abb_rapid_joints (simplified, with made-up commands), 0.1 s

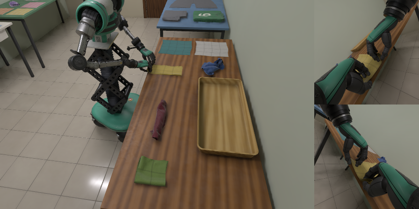R joints -19 50 -27 124 11 -17 19, 338 -113 789, 30 24 -92, 73 57 39, 0, tips 17 44 120, 21 59 124, 4 60 123, -13 60 122, -28 62 109. L joints 0 34 -51 118 -12 -34 35, 343 -21 789, 30 -24 -92, -73 57 -38, 16, tips 15 -32 124, 21 -62 126, 4 -63 125, -12 -61 122, -28 -63 109. Torso joints 300. Base. Camera 644 -1497 1680, -13 74 -66, 99 14 -3
T_ROB_R: MoveAbsJ [-19.0,50.3,-27.4,123.7,11.3,-17.4,18.5], v10, fine, tool0;
T_ROB_R: g_MoveTo 0.1;
T_ROB_R: Set_thumb [16.7,44.1,120.3];
T_ROB_R: Set_index [20.7,58.6,123.8];
T_ROB_R: Set_middle [4.2,59.7,123.2];
T_ROB_R: Set_ring [-12.9,59.7,122.0];
T_ROB_R: Set_little [-28.0,61.6,109.2];
T_ROB_L: MoveAbsJ [0.1,34.0,-51.4,118.5,-12.2,-34.1,34.8], v10, fine, tool0;
T_ROB_L: g_MoveTo 15.8;
T_ROB_L: Set_thumb [15.2,-31.9,124.1];
T_ROB_L: Set_index [21.2,-62.0,125.7];
T_ROB_L: Set_middle [3.8,-63.4,125.2];
T_ROB_L: Set_ring [-12.5,-60.5,121.5];
T_ROB_L: Set_little [-27.6,-62.5,109.3];
Set_torso [300.4];
Set_base [0.0,0.0,0.0];

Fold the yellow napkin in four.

T_ROB_R: MoveAbsJ [-19.9,49.8,-26.9,123.4,10.6,-16.0,18.4], v40, fine, tool0;
T_ROB_R: g_MoveTo 0.0;
T_ROB_R: Set_thumb [17.4,52.5,116.6];
T_ROB_R: Set_index [20.3,51.1,121.7];
T_ROB_R: Set_middle [4.2,58.3,123.1];
T_ROB_R: Set_ring [-12.9,58.8,122.0];
T_ROB_R: Set_little [-27.5,60.8,109.2];
T_ROB_L: MoveAbsJ [-1.2,33.7,-50.8,118.4,-14.1,-32.8,35.2], v60, fine, tool0;
T_ROB_L: g_MoveTo 0.0;
T_ROB_L: Set_thumb [17.2,-52.0,116.9];
T_ROB_L: Set_index [20.2,-50.3,121.5];
T_ROB_L: Set_middle [3.8,-57.7,123.1];
T_ROB_L: Set_ring [-12.5,-57.5,121.5];
T_ROB_L: Set_little [-27.5,-59.5,109.3];
